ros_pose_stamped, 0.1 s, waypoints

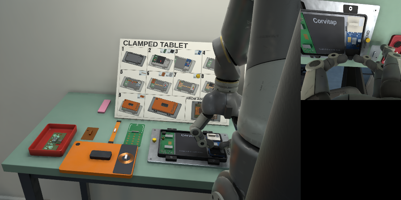R 366 -170 43, -10 5 -99, -44 -90 0, 14, tips 0 -21 158, 30 94 177, 0 16 160, -30 94 176. Base. Camera -76 219 476, 82 -33 -46, -37 -93 2
pose: {position: {x: 0.3663, y: -0.1702, z: 0.0430}, orientation: {x: -0.973, y: 0.223, z: 0.052, w: 0.013}}
gripper: {position: 0.0144}
thumb: {thumb_x: 0.0000, thumb_y: -0.0213, thumb_z: 0.1577}
index: {index_x: 0.0303, index_y: 0.0945, index_z: 0.1765}
middle: {middle_x: 0.0000, middle_y: 0.0164, middle_z: 0.1601}
ring: {ring_x: -0.0303, ring_y: 0.0943, ring_z: 0.1761}
base: {forward: 0.0000, left: 0.0000, turn_left: 0.000}

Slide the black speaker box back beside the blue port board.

pose: {position: {x: 0.3663, y: -0.1703, z: 0.0461}, orientation: {x: -0.973, y: 0.223, z: 0.053, w: 0.014}}
gripper: {position: 0.0000}
thumb: {thumb_x: 0.0000, thumb_y: -0.0158, thumb_z: 0.1550}
index: {index_x: 0.0303, index_y: 0.0944, index_z: 0.1766}
middle: {middle_x: 0.0000, middle_y: 0.0084, middle_z: 0.1565}
ring: {ring_x: -0.0303, ring_y: 0.0944, ring_z: 0.1760}
base: {forward: -0.0001, left: 0.0000, turn_left: 0.001}
